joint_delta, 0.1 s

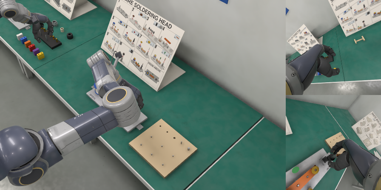R joints 9 99 -107 75 75 -100 130, 545 -107 98, 0 0 -100, 41 -91 0, 32, tips 15 24 125, 24 70 125, 7 70 125, -10 40 65, -22 40 59. L joints 84 102 -84 103 81 -64 39, 481 399 192, 0 -1 -100, -97 -26 1, 48, tips 15 -15 124, 24 -78 125, 6 -78 125, -10 -40 66, -21 -39 60. Torso joints 508. Base. Camera 10 -756 1097, 45 49 -74, 73 -68 0

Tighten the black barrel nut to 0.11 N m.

R581516508623422621334501t500500500i500500500m500500500r500500501l500500500 L499500500499500500500501t500500500i500500500m499500500r500500500l500500500 B500500500
